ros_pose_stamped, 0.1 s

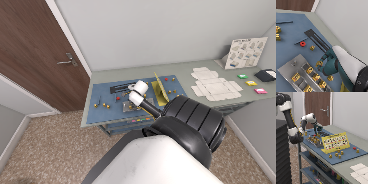R 370 -330 945, 0 1 -100, 94 -34 0, 4, tips 15 32 124, 16 58 125, 6 45 63, -10 43 56, -22 41 51. Base. Head -46 53. Camera 41 -58 1548, 42 -43 -80, -72 -70 0
pose: {position: {x: 0.3699, y: -0.3303, z: 0.9445}, orientation: {x: -0.818, y: -0.575, z: -0.002, w: 0.002}}
gripper: {position: 0.0043}
thumb: {thumb_x: 0.0154, thumb_y: 0.0323, thumb_z: 0.1238}
index: {index_x: 0.0161, index_y: 0.0582, index_z: 0.1249}
middle: {middle_x: 0.0065, middle_y: 0.0450, middle_z: 0.0627}
ring: {ring_x: -0.0101, ring_y: 0.0425, ring_z: 0.0558}
little: {little_x: -0.0219, little_y: 0.0414, little_z: 0.0508}
base: {forward: 0.0000, left: 0.0000, turn_left: 0.000}
head: {pan: -0.800, tilt: 0.921}

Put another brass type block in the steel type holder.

pose: {position: {x: 0.3226, y: -0.3502, z: 0.9445}, orientation: {x: -0.880, y: -0.475, z: 0.001, w: 0.001}}
gripper: {position: 0.0000}
thumb: {thumb_x: 0.0169, thumb_y: 0.0440, thumb_z: 0.1200}
index: {index_x: 0.0177, index_y: 0.0480, index_z: 0.1216}
middle: {middle_x: 0.0064, middle_y: 0.0450, middle_z: 0.0626}
ring: {ring_x: -0.0101, ring_y: 0.0431, ring_z: 0.0556}
little: {little_x: -0.0215, little_y: 0.0416, little_z: 0.0505}
base: {forward: 0.0001, left: 0.0000, turn_left: 0.000}
